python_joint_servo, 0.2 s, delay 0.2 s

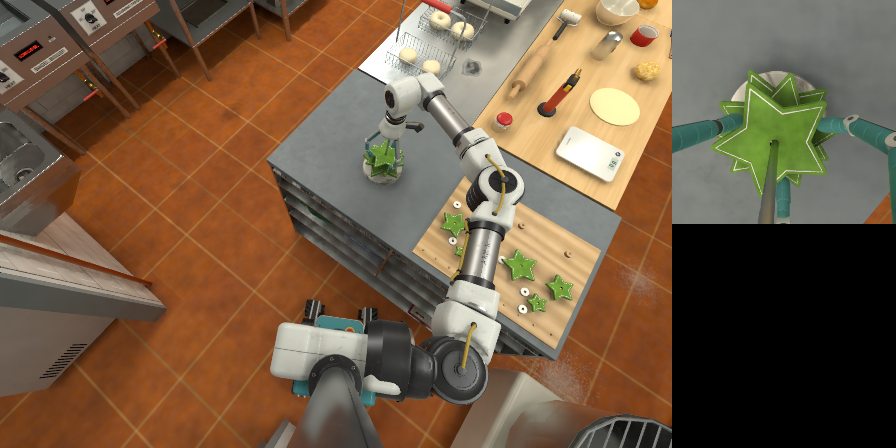R joints 91 20 -96 53 -86 86 62, 680 -83 95, -1 1 -100, -87 49 1, 83, tips 0 -54 199, 39 23 199, -39 22 199. Torso joints 407. Base. Camera 46 2 1026, 36 5 -93, 14 -99 0
arm.servo_j([1.588, 0.347, -1.671, 0.920, -1.503, 1.492, 1.084])
arm.gripper.move(0.083)
arm.move_thumb(0.000, -0.054, 0.199)
arm.move_index(0.039, 0.023, 0.199)
arm.move_middle(-0.039, 0.022, 0.199)
torso.move(0.407)
base.move(0.000, 0.000, 0.000)

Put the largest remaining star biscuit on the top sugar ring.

arm.gripper.move(0.100)
arm.move_thumb(0.000, -0.060, 0.199)
arm.move_index(0.048, 0.028, 0.199)
arm.move_middle(-0.048, 0.027, 0.199)
